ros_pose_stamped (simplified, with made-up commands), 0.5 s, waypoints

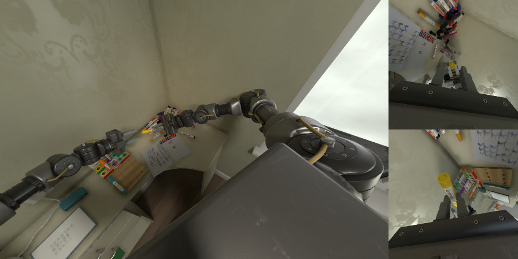R 634 -124 198, 51 76 -41, -76 16 -63, 15. L 636 -15 221, 31 -88 -36, 36 -24 90, 34. Base. Camera 115 -43 757, 54 -36 -76, -56 -83 0
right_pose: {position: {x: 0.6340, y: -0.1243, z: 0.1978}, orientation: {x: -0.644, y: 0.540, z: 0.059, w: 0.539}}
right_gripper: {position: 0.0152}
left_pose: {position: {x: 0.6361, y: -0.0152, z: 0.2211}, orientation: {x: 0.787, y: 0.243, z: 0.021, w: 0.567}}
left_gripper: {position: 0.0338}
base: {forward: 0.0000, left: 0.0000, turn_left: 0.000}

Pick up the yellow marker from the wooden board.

right_pose: {position: {x: 0.6339, y: -0.1245, z: 0.1978}, orientation: {x: -0.644, y: 0.539, z: 0.058, w: 0.540}}
right_gripper: {position: 0.0002}
left_pose: {position: {x: 0.6352, y: -0.0278, z: 0.2178}, orientation: {x: 0.784, y: 0.244, z: 0.020, w: 0.570}}
